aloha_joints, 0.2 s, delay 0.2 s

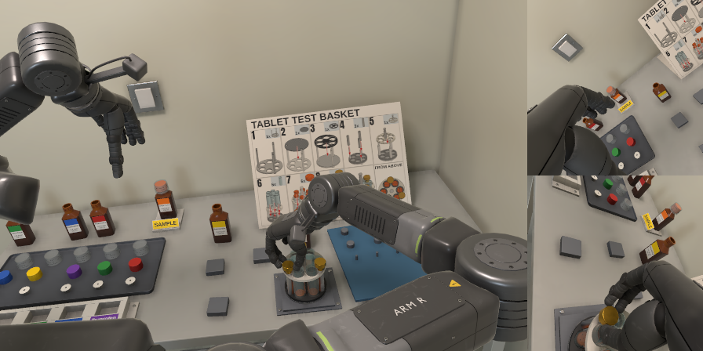R joints 90 68 -93 104 105 -52 -29, 459 -265 109, 0 0 -100, 53 85 0, 22, tips 14 28 124, 24 65 125, 6 65 125, -10 42 57, -22 41 52. L joints 112 12 -64 93 73 -112 74, 437 -12 407, 0 0 -100, -100 0 0, 96, tips 15 12 123, 21 -106 124, 4 -106 125, -13 -107 122, -28 -104 102. Torso joints 307. Base. Camera -198 -300 721, 85 8 -51, 2 -99 -11
[1.953, 0.202, -1.118, 1.617, 1.278, -1.957, 1.296, 1.00, 0.015, 0.012, 0.123, 0.021, -0.106, 0.124, 0.004, -0.106, 0.125, -0.013, -0.107, 0.122, -0.028, -0.104, 0.102, 1.570, 1.188, -1.631, 1.811, 1.830, -0.904, -0.500, 0.23, 0.014, 0.028, 0.124, 0.024, 0.065, 0.125, 0.006, 0.065, 0.125, -0.010, 0.042, 0.057, -0.022, 0.041, 0.052, 0.307, 0.000, 0.000, 0.000]

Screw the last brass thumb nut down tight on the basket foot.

[1.949, 0.204, -1.119, 1.622, 1.278, -1.957, 1.299, 1.00, 0.015, 0.012, 0.123, 0.021, -0.106, 0.124, 0.004, -0.106, 0.125, -0.013, -0.107, 0.122, -0.028, -0.104, 0.102, 1.510, 1.022, -1.545, 1.517, 2.140, -1.284, -1.271, 0.23, 0.014, 0.028, 0.124, 0.024, 0.065, 0.125, 0.006, 0.065, 0.125, -0.010, 0.042, 0.060, -0.021, 0.040, 0.054, 0.309, 0.000, 0.000, 0.000]
